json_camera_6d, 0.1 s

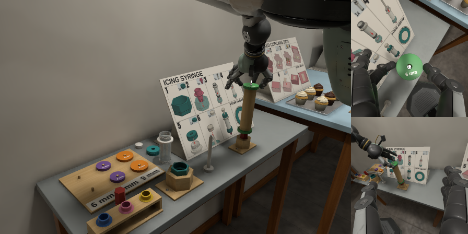R 572 -213 918, -89 11 43, 39 -28 88, 126, tips 0 -75 145, 23 74 147, 0 74 147, -23 74 147. L 262 -116 962, 16 53 83, 95 15 -28, 53, tips 0 36 145, 23 -79 145, 0 -35 147, -23 -78 145. Base. Camera 545, 2 -91 -41
{"right": {"position": [0.572, -0.213, 0.918], "rotation": [-0.220, -0.954, -0.205, 0.390, -0.279, 0.878], "gripper": 0.126, "thumb": [0.000, -0.075, 0.145], "index": [0.023, 0.074, 0.147], "middle": [0.000, 0.074, 0.147], "ring": [-0.023, 0.074, 0.147]}, "left": {"position": [0.262, -0.116, 0.962], "rotation": [0.270, -0.836, 0.477, 0.949, 0.147, -0.279], "gripper": 0.053, "thumb": [0.000, 0.036, 0.145], "index": [0.023, -0.079, 0.145], "middle": [0.000, -0.035, 0.147], "ring": [-0.023, -0.078, 0.145]}, "base": [0.000, 0.000, 0.000]}

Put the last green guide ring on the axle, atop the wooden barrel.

{"right": {"position": [0.572, -0.213, 0.918], "rotation": [-0.220, -0.953, -0.206, 0.390, -0.280, 0.877], "gripper": 0.126, "thumb": [0.000, -0.075, 0.145], "index": [0.023, 0.074, 0.147], "middle": [0.000, 0.074, 0.147], "ring": [-0.023, 0.074, 0.147]}, "left": {"position": [0.263, -0.116, 0.961], "rotation": [0.270, -0.837, 0.477, 0.949, 0.147, -0.279], "gripper": 0.063, "thumb": [0.000, 0.042, 0.145], "index": [0.023, -0.095, 0.135], "middle": [0.000, -0.040, 0.147], "ring": [-0.023, -0.092, 0.137]}, "base": [0.000, 0.000, 0.000]}
